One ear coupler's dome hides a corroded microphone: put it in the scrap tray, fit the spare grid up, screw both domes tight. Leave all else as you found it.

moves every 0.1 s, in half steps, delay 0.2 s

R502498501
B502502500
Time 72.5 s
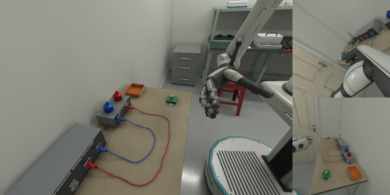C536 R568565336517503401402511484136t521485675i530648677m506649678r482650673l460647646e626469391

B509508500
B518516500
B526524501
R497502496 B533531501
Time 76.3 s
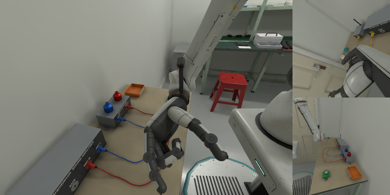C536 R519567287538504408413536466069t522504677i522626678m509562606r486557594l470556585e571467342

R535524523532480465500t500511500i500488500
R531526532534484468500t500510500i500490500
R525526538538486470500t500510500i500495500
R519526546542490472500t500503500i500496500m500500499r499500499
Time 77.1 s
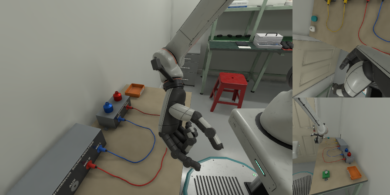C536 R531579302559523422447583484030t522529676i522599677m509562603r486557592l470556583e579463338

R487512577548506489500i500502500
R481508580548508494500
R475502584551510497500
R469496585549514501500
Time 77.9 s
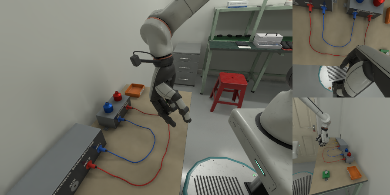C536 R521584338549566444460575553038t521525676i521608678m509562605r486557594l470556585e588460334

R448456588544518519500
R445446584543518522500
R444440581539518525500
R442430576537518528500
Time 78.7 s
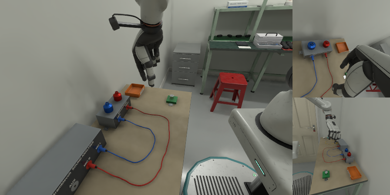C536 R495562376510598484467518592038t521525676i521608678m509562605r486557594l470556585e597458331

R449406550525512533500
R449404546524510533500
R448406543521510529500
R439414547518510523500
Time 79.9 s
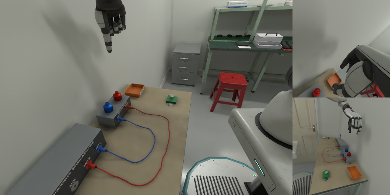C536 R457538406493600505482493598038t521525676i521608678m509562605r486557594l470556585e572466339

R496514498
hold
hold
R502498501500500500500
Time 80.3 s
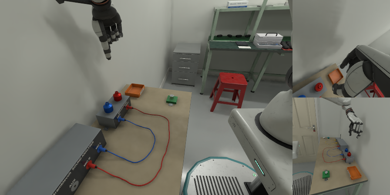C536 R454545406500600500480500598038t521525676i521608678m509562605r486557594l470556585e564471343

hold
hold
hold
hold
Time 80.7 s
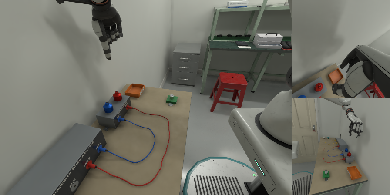C536 R454545406500600500480500598038t521525676i521608678m509562605r486557594l470556585e563471343

R504496500
hold
R504496500
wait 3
R503502499
R503512499e500514500
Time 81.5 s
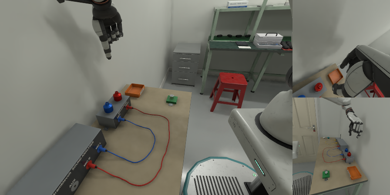C536 R455544406500600500480500598038t521525676i521608678m509562605r486557594l470556585e564471343

R503524499e500528500
R503536499e500538500
R503544499e500540500
R503550499e500542500
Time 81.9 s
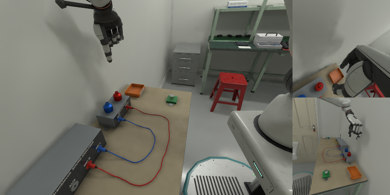C536 R455549406500600500480500598038t521525676i521608678m509562605r486557594l470556585e564474343

R501542498e500540500
R503538499e500540500
R503536499e500540500
R502538501e500542500
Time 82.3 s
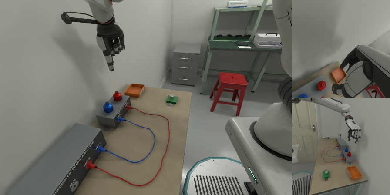C536 R455559406500600500480500598038t521525676i521608678m509562605r486557594l470556585e564483343

R502538501e500542500
R503538499e500542500
R503540499e500542500
R501538498e500540500
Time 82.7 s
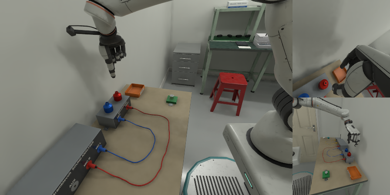C536 R455568406500600500480500598038t521525676i521608678m509562605r486557594l470556585e564492343

R503536499e500540500
R503538499e500540500
R502536501e500540500
R500524500e500538500
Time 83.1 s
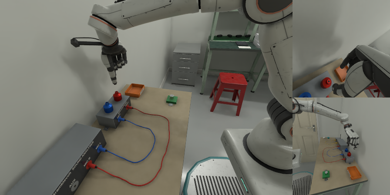C536 R455577406500600500480500598038t521525676i521608678m509562605r486557594l470556585e564501343

R503510499e500526500
R503502499
hold
hold
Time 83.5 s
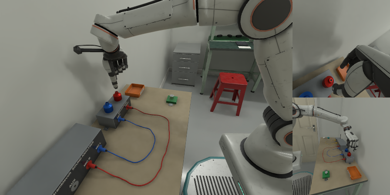C536 R455582406500600500480500598038t521525676i521608678m509562605r486557594l470556585e564508342

hold
R503502499t500501500i500499500
R501518494t500503500i500497500
R500538491t501512499i501489499m500500497r500501497l501500497
R499560488t500503500i500497500m500501500r500501500l501500500
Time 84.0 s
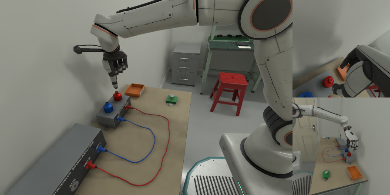C536 R455582406500600500480500598038t521526676i521608678m509562605r486557594l470556585e564508342

R500570487t500498500i499501500m500500501r500500501
R500562491t500495501
R502548496i500502500
R503530499
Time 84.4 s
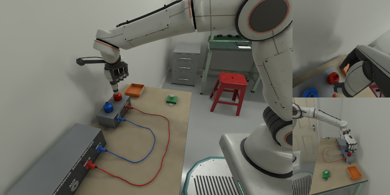C536 R454594404500600500480500598031t521531676i522603678m509562605r486557593l470556584e562509342

R503518499t500504500i500497500
R503510499t500506500i500495500
Rt500506500
R500500500500498500500t500505500i500495500
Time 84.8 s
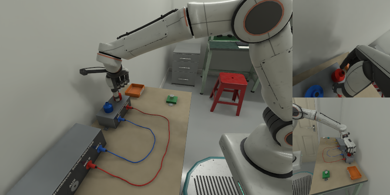C536 R454602403500600500480500598033t522529677i522604678m509562605r486557594l470556585e561510343

R500500500500494500500t500504500i500495500
R503500499499494502500t500504500i500495500
R503498499499492502500t499500500i500499500
R502496501500476500500t500511497i501489497m500500498r500500498l500500498
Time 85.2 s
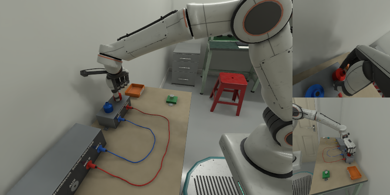C536 R454603403500600500478500598023t522536677i522599678m509562605r486557594l470556585e561510343

R503498499500456500500t502522494i503477494m500499495r500500496l500500496
R503496499500444500500t502530491i504470491r500500496l501500496
R503496499499440502500m500500495r500500496l501501496
R503496499499440502500t502529491i504470490m500500495r500500496l501501496
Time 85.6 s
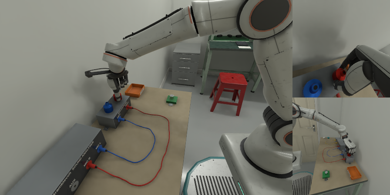C536 R454603403501600500455501589019t522538676i522597678m509561602r486557591l470556582e567507343

R502496501499446502500m500500496r500501496
R502496501499456502500t502529491m500500496r500501496l500501497
R504496502499458502500m500500496r500501496l500501497
R504496502499458502500m500500496r500501496l500501497
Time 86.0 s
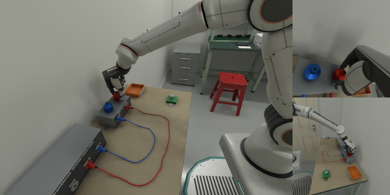C536 R454603403501600500425501566019t522539676i522596678m509561596r486557586l470557578e570505345

R502496501497458501500m500501497r499501497l500501497
R502496501497458501500
R504496502499458502500m500502498r499502498l500501498
R504498502499456502500
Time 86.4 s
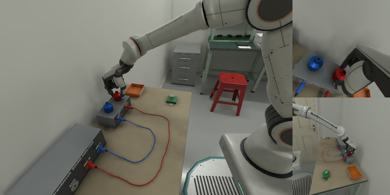C536 R454603403501600500407501535019t522538676i522596678m509562591r486558581l469559574e571506349

R502498501497450501500
R502496501497446501500
R503498499497446501500
R503498499497446501500
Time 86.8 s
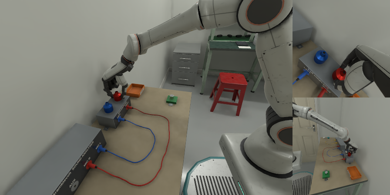C536 R454603403501600501400501506020t522539676i522596678m509563590r485560580l469559572e570508353

R504496500498452499500t501521494i503479494r500501499
R508488502498472499500t500506499i501494499r500501500
R512482504t500499500i500501500r500499500
R518484505498498499500t500498500r500499500
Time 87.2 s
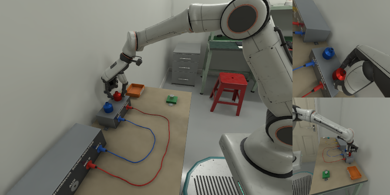C536 R454602403500600501406500465020t522539676i521597678m509563590r486560580l469559572e564514360

R520488506t500496500i500498499
R515496506t500496500i501496499
Rt500492500i501496499m500499503r500499502l500499502
Rm500499508r500496504l501498505
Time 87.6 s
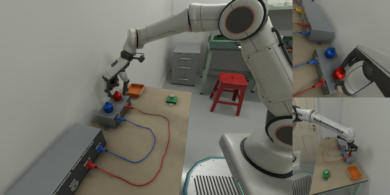C536 R456601404500600500407500463027t522537676i520607679m509563590r486559580l469559572e565514361

Ri501493499m500499508r500498508l501497508
R505496498i501492499m500500509l500499505
R505494494t499499501i501491499m500500508r500499505l500500504
R506494488i501490499r500500503l501500502
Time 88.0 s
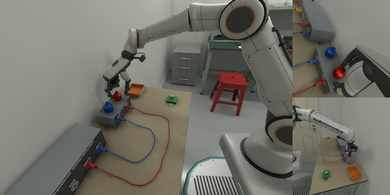C536 R457601404501600500407501463035t522530676i521610678m509562597r486556585l469557577e565513361

R514494482i501489498r500500503l501500502
R523494482i501489499r500500503l500500502
R529496488i501489499m500500501r500500503l500500502
R531496496i501488499r500501502
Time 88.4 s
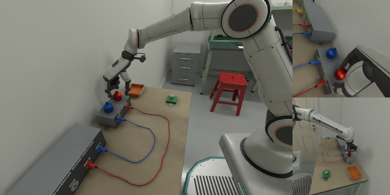C536 R458600402501600500407501463035t521529677i521609678m509562605r486556590l469557581e567512359

R531496505i501488498l501499501
R530496511r500501501l501499501
R527496518500502500500
R525496522i498497500
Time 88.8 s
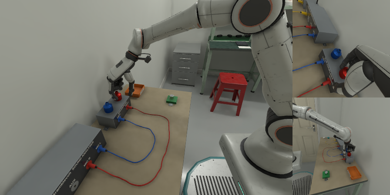C536 R463600399500600500407500463032t521529677i523603678m509562605r486557593l469556584e571509357

R518496525i498501500
R512498529i498504501
R505498530i498506501
R498498530i498508501
